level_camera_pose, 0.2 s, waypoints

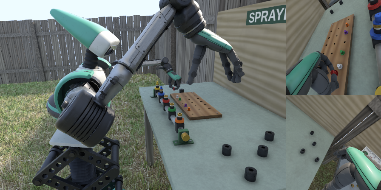R 179 129 517, 1 100 0, 99 -1 11, 96, tips 15 -12 123, 21 106 124, 4 106 125, -13 107 122, -28 104 102. L 213 415 1378, 0 100 1, -70 0 72, 1, tips 18 -34 106, 18 -57 108, 6 -43 68, -10 -40 60, -21 -40 55. Base. Camera 485, -1 31 95, 100 5 0
R545532379501600500599499511096t500500500i500500500m500500500r500500500l500500500 L553604595500600501430500572001t500500500i500500500m500500500r500500500l500500500 B500500500

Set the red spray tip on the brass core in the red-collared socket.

L549597583500600500431500573000t500495498i501507496m500500498r500499498l500500499
